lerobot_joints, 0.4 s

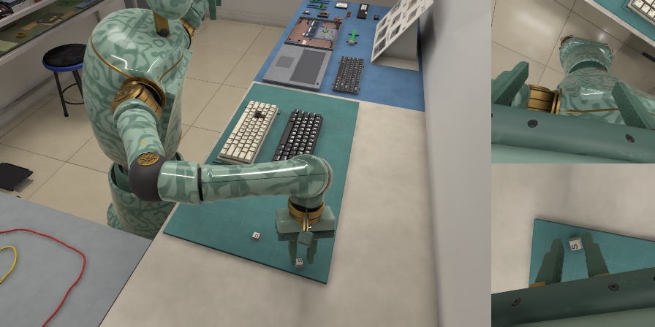R joints 135 69 -113 78 -132 112 -127, 572 -561 48, 4 -24 -97, -99 -14 -1, 26. L joints 156 43 -69 118 -89 146 -144, 301 176 292, 0 0 -100, 0 -100 0, 110. Torso joints 130. Base. Camera 479 -936 697, -5 71 -70, 100 7 0
{"right_j1.pos": 135.4, "right_j2.pos": 68.5, "right_j3.pos": -113.3, "right_j4.pos": 78.2, "right_j5.pos": -132.1, "right_j6.pos": 111.9, "right_j7.pos": -127.2, "right_grip.pos": 24, "left_j1.pos": 156.4, "left_j2.pos": 43.1, "left_j3.pos": -69.4, "left_j4.pos": 118.2, "left_j5.pos": -89.0, "left_j6.pos": 145.8, "left_j7.pos": -143.7, "left_grip.pos": 100, "t1.pos": 130.2, "forward.pos": 0.0, "left.pos": 0.0, "turn_left.pos": 0.0}

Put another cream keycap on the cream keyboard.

{"right_j1.pos": 132.6, "right_j2.pos": 69.1, "right_j3.pos": -112.8, "right_j4.pos": 79.0, "right_j5.pos": -131.6, "right_j6.pos": 108.6, "right_j7.pos": -125.1, "right_grip.pos": 24, "left_j1.pos": 156.4, "left_j2.pos": 43.1, "left_j3.pos": -69.4, "left_j4.pos": 118.2, "left_j5.pos": -89.0, "left_j6.pos": 145.8, "left_j7.pos": -143.7, "left_grip.pos": 100, "t1.pos": 130.2, "forward.pos": 0.0, "left.pos": 0.0, "turn_left.pos": 0.0}
